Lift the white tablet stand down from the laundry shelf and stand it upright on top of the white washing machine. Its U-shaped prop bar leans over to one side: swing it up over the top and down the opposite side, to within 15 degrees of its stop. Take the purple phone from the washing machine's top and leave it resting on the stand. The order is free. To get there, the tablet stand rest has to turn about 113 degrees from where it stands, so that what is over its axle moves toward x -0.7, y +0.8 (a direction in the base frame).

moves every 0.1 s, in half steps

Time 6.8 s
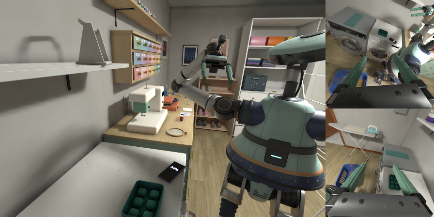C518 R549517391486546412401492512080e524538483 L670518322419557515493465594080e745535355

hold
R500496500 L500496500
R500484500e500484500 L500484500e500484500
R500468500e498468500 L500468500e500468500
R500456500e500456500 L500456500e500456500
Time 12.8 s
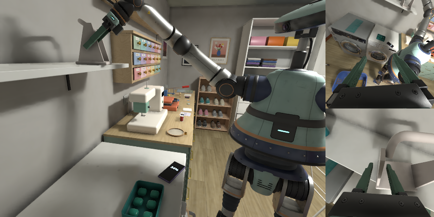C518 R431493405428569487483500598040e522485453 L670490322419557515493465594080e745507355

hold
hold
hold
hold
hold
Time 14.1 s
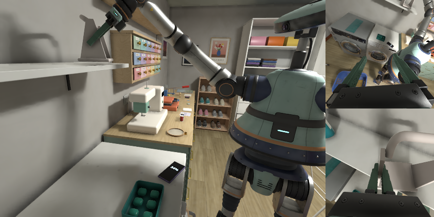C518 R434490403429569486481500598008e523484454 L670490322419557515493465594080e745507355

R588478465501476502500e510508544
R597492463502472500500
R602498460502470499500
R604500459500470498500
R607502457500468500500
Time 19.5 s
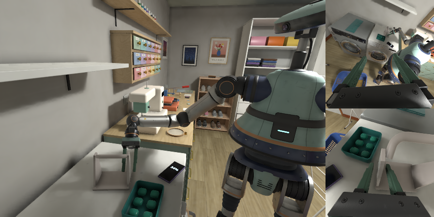C518 R467618393504568427400499493036e532582460 L670490322419557515493465594080e745507355

R498476524
R496460542 L500500500
R495446554500502500500
R483436545506510501500
R471434526512520503500
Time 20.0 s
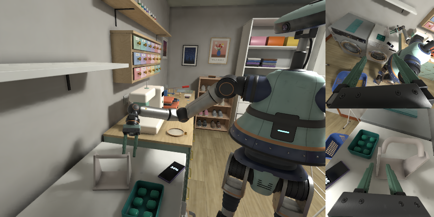C518 R465607403501569428400498497036e532578467 L670490322419557515493465594080e745507355

R459436507515528506500e482478506
R456442494515530506500
R453442489516532504500
R453444489518532504500
R455446490517532506500
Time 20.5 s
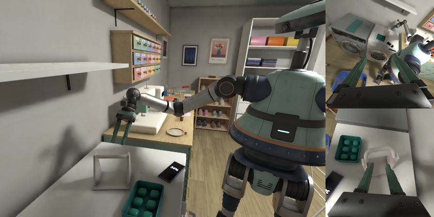C518 R452589403478580444404492526036e525569468 L670490322419557515493465594080e745507355

R458448488517532506500
R462452489517532506500
R464456487517530506500
R468464486517530506500
R472468487517532508500e471454477
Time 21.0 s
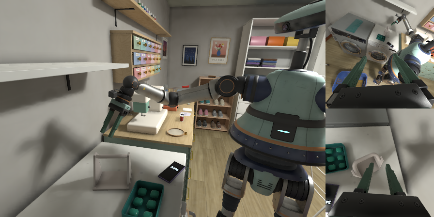C518 R443577399460586467416480551036e515555465 L670490322419557515493465594080e745507355

R478478489518530510500
R482484488518528510500
R487490487520528511500
R490496483520528511500
R497504479520528513500
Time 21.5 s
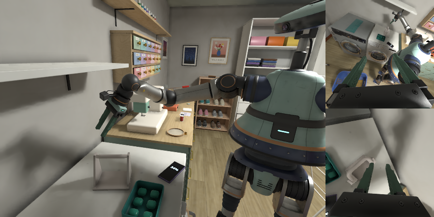C518 R439574396447585493433464565036e510550453 L670490322419557515493465594080e745507355

R501510480522526513500e493510443
R507516479521526515500e494504447
R509520479521526515500e496504446
R513526478523524516500e499506442
R516528477523524516500e502506439
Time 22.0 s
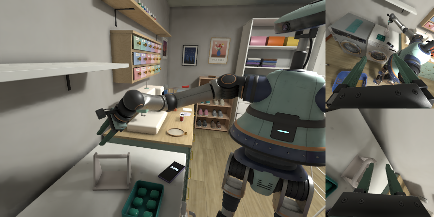C518 R441579390438574527458440568036e509552438 L670490322419557515493465594080e745507355

R516530477521524515500e505506435
R518530477522524513500e505496433
R518528477523524514500e508488430
R517526479523524516500e512486423
R518528477523524516500e522488413
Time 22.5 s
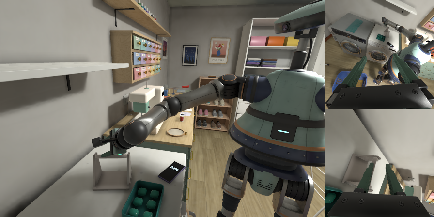C518 R446587384438556555483422560036e511551419 L670490322419557515493465594080e745507355

R518526477522522513500e533494405
R515520481516518512500
R511512488510512509500
R505506497505506503500
hold
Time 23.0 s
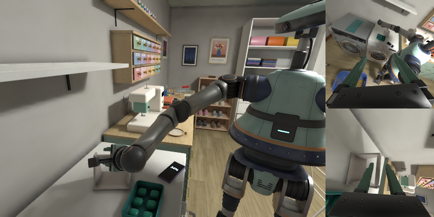C518 R449590380442544568497415552036e518551401 L670490322419557515493465594080e745507355

hold
hold
R495506505
R489510512
R480516522e492496506
R473520529e491494510
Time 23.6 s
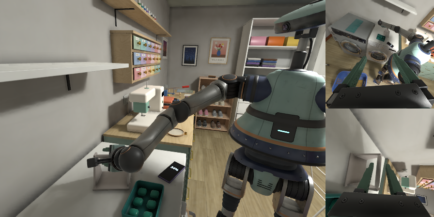C518 R446592383442544568496415552036e518551401 L670490322419557515493465594080e745507355

R470522530e494494507
R472524530498502500500e497498503
R472524530e500500502
R472522530e500502500
R478518524
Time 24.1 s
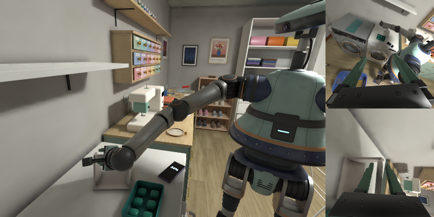C518 R439598391443545569497415553036e517550402 L670490322419557515493465594080e745507355

R485512513
R492506506
hold
hold
R500500500500500500464
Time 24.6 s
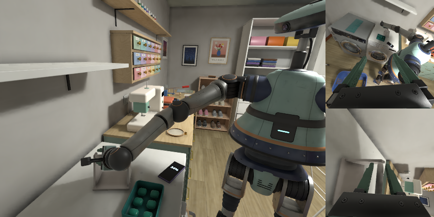C518 R436600394443545568497415553036e518551402 L670490322419557515493465594080e745507355

hold
hold
hold
hold
hold
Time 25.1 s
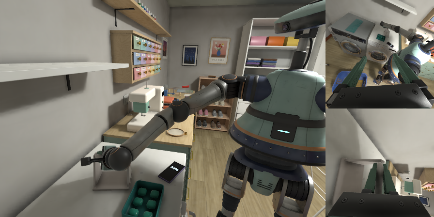C518 R436600394443545568497415553015e518551402 L670490322419557515493465594080e745507355

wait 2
R500506498
R500512498496500499500
R500516498484500498500e478484534
R500520500468500497500
R500520500458500496500
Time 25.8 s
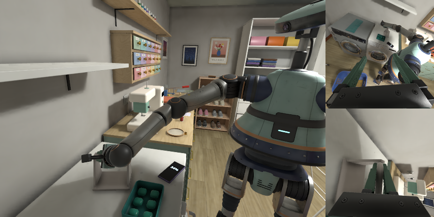C518 R436600393442550564497420560016e514548407 L671490322419557515493465594080e745507355

R500520500456500494500
R500520500456500494500
R500522500456500494500
R500522500457500492500
R500522500457498492500
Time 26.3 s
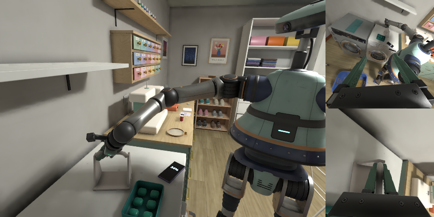C518 R436600393443571541496447585016e507543428 L671490322419557515493465594080e745508355

R500522500459498492500
R500522498459500492500
R500524498459500492500
R500524498461498493500
R500524498461498493500
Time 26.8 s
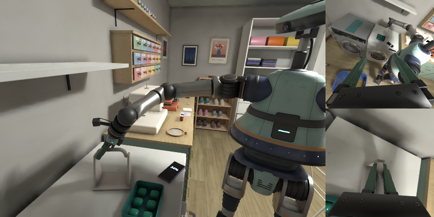C518 R436599393444582513495481598016e506540445 L671490322419557515493465594080e745507355

R500524498461498493500
R500524498461498493500
R500524500461500493500
R502524500463500493500
R502524500463500493500
